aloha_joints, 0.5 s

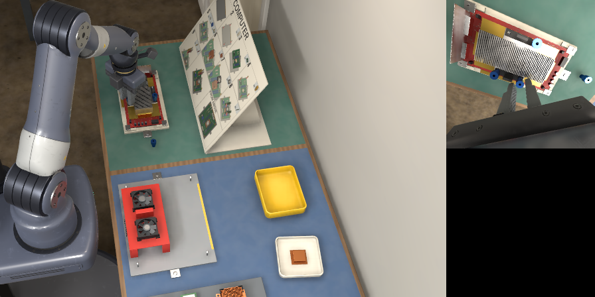R joints -57 39 92 0 50 19, 302 370 878, 0 0 -100, 61 -79 0, 20. Torso joints 484. Base. Camera 236 -845 2269, 17 57 -80, 98 -21 6
[-0.991, 0.676, 1.598, 0.002, 0.868, 0.330, 0.18, 0.484, 0.000, 0.000, 0.000]

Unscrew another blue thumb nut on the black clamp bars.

[-0.983, 0.676, 1.598, 0.001, 0.868, -0.464, 0.10, 0.484, 0.000, 0.000, 0.000]
